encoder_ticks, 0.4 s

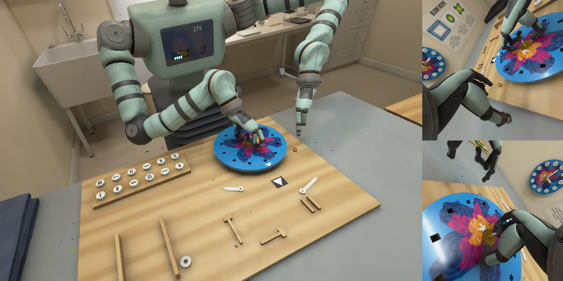R joints 50 14 -45 110 53 -117 85, 463 35 38, 0 0 -100, 94 34 0, 27, tips 13 12 91, 13 67 92, 6 37 62. L joints 101 77 -109 120 69 -31 51, 490 192 68, 0 0 -100, -77 64 0, 48, tips 13 2 103, 12 -80 105, 5 -37 62. Torso joints 200. Base. Camera 915 -239 480, -74 25 -62, 40 91 -10
2614,2207,1531,3301,2650,717,3016,27,13,12,91,13,67,92,6,37,62,3198,2925,809,3411,2836,1692,2625,48,13,2,103,12,-80,105,5,-37,62,200,0,0,2048

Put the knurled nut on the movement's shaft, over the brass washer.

2650,2202,1614,3329,2758,598,3040,27,13,12,90,13,67,92,6,37,62,3198,2925,809,3410,2836,1692,2626,48,13,2,104,13,-80,105,5,-36,62,200,0,0,2048
